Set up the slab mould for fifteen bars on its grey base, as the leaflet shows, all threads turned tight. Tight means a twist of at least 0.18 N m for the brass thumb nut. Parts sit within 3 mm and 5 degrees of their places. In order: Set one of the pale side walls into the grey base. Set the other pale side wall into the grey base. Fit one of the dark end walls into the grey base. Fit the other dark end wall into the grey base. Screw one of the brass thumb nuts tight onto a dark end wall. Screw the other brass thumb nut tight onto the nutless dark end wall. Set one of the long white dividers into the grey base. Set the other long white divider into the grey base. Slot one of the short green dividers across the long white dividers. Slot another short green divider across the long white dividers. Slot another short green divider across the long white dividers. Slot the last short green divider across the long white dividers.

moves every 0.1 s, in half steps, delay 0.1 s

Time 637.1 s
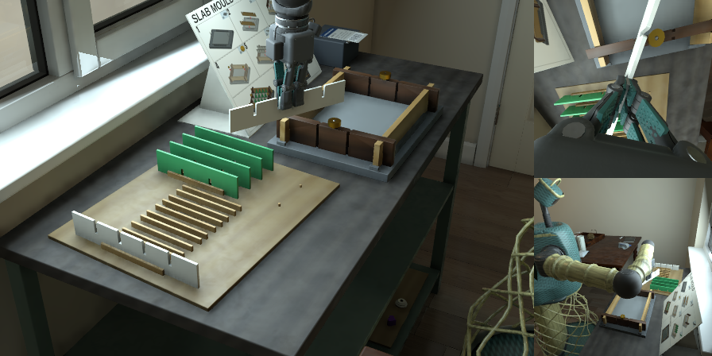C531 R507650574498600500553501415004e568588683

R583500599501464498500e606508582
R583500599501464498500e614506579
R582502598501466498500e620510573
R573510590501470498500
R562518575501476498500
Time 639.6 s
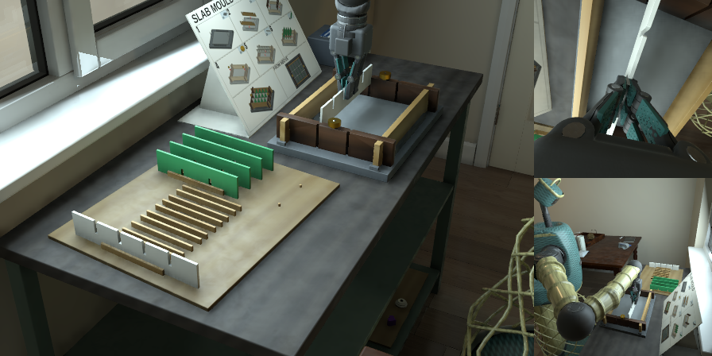C531 R541664616500600500587500451004e613594712

R500510500
R500510500
R500510497
R500510497
R500510500
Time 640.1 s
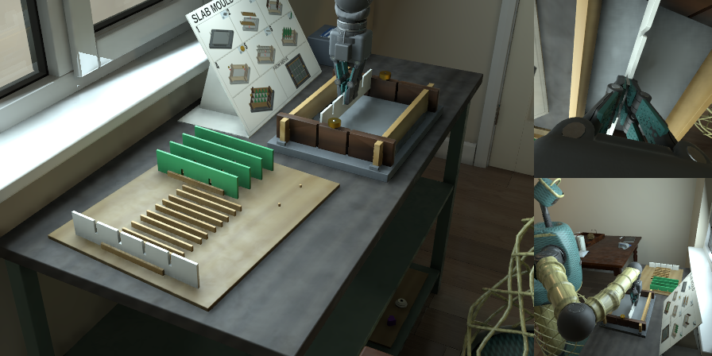C531 R541667616500600500587500451004e612595712

R500510500
R501510498e500508500
R501510498e500510500
R500510500
R500510500
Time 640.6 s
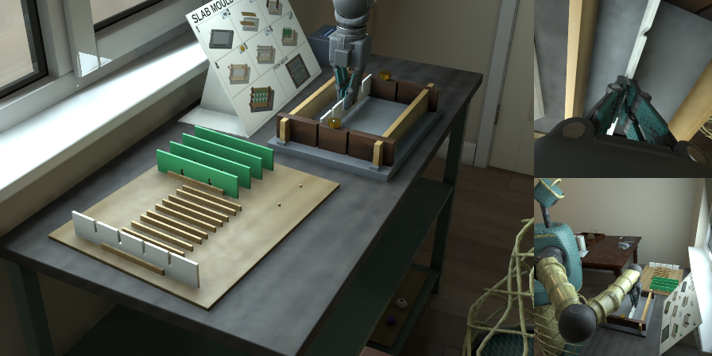C531 R541670616500600500587500451004e612596712

R501510498
R501508498
hold
R500500500
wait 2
R500500497
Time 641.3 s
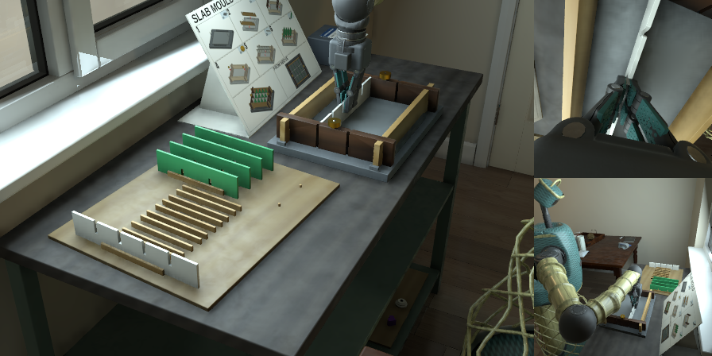C531 R541672616500600500587500451005e612597712

hold
hold
R500500500500500500514
hold
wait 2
R500498497
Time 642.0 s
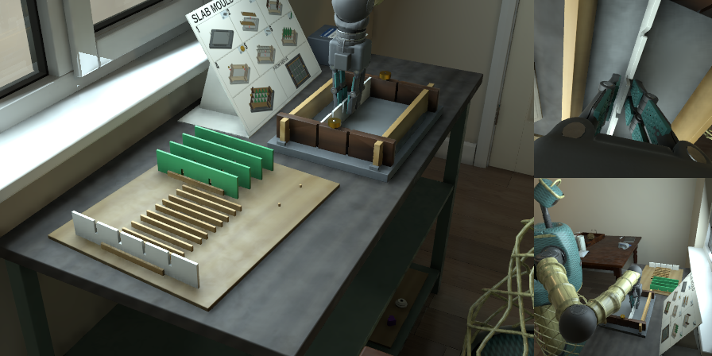C531 R541672616500600500587500451020e612597712

R500482497
R498458499
R492430491500496500500
R481410476500490500500
R460424446501480498500e430472468
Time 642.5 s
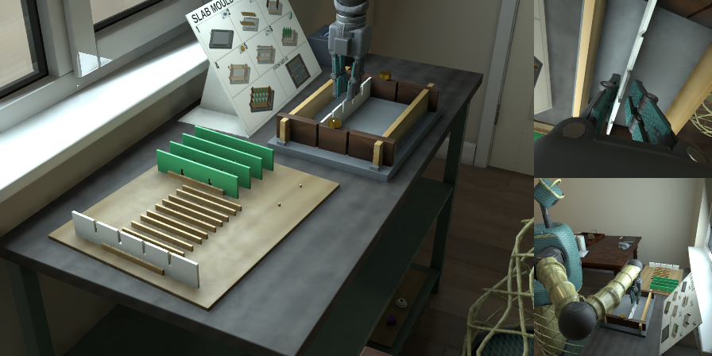C531 R540660614500600500588500453020e611594712

R435458417501468498500e390482446
R420488401501462498500e375492433
R417498398500460500500e377492422
R421504396500460500500e385498418
R418502396499460502500e392498411
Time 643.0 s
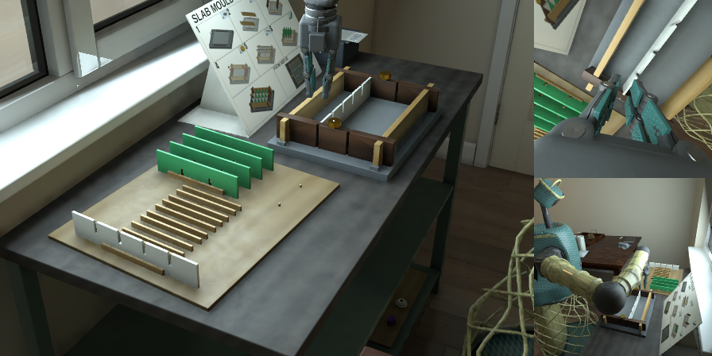C531 R523652594501600501598499479020e584589697

R418504396499460502500e402502412
R418504396499460502500
R417502398499460502500
R417504398500462503500
R418502396500462503500e428508397
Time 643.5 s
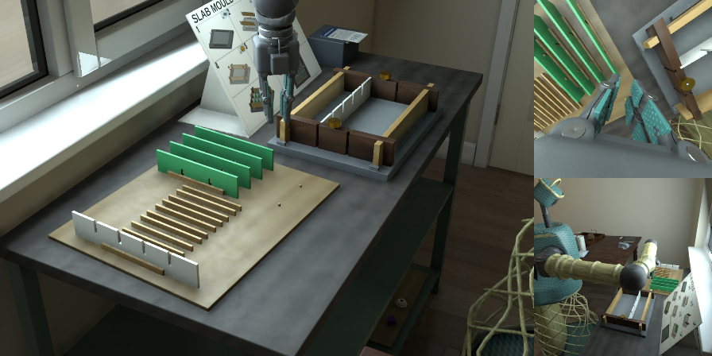C531 R498653563501600501598499520020e557588671

R418502396499460502500
R415504397497462503500
R415504397499464504500
R418504396500464503500
R418504396500466503500e459510379
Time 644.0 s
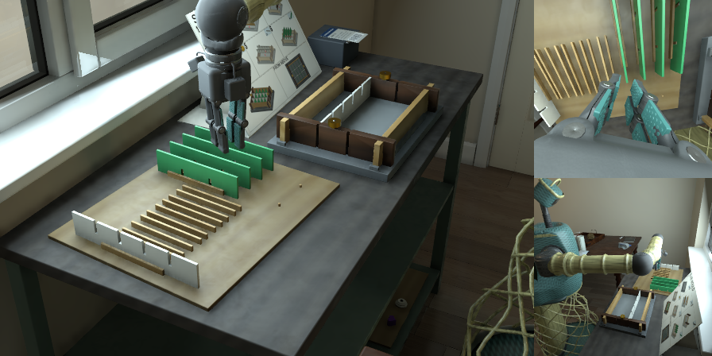C531 R476653535501600501585499553020e539589641

R417504398497468503500e465514376
R417502398499468502500e471510366
R417502398500468503500e479510360
R419508398499470504500
R424516407499476504500
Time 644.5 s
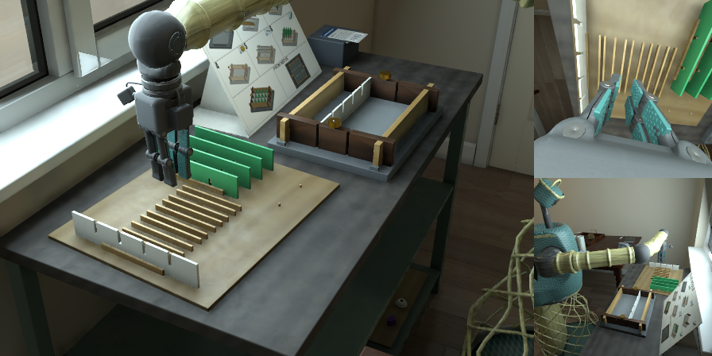C531 R453653506501600500565499576020e530591603

R432526420499480504500
R451530441500486506500
R471532464
R485522487
R493510499
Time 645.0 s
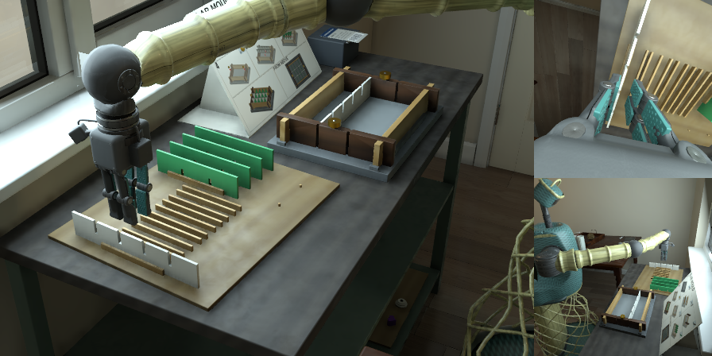C531 R440660490500600500554499584020e531596570

hold
R500500500500500500500
hold
hold
hold
hold
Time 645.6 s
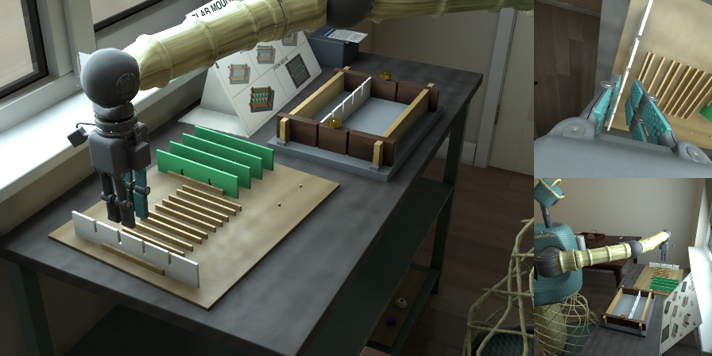C531 R440661490500600500554500584020e531597568

hold
R499500502
hold
hold
R501518498
R501540498
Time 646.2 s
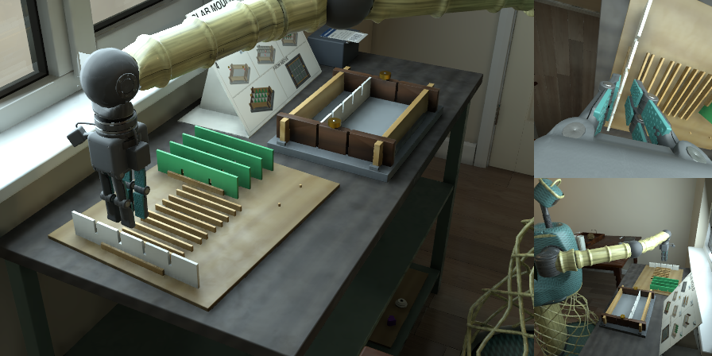C531 R439661490500600500554500584020e531597568

R502556501
R502560501
R500550500
R501534498
R500516500
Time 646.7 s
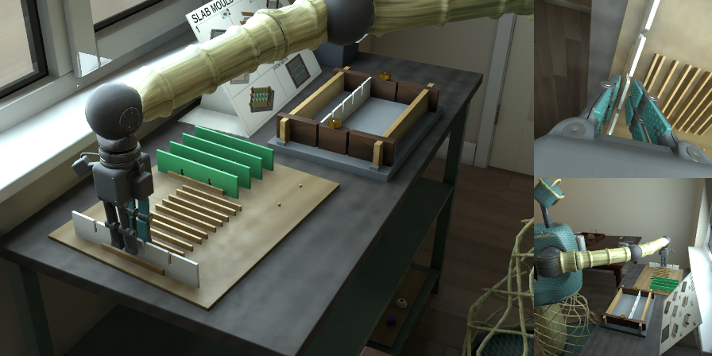C531 R439675490500600500554500584020e531604567

hold
hold
R500500500500500500480
R500500500
hold
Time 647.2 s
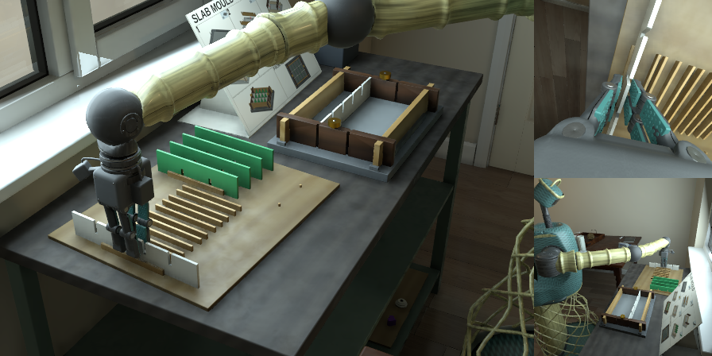C531 R439677490500600500554500584007e532606566

hold
hold
hold
R502474501
R502446501
R502414501
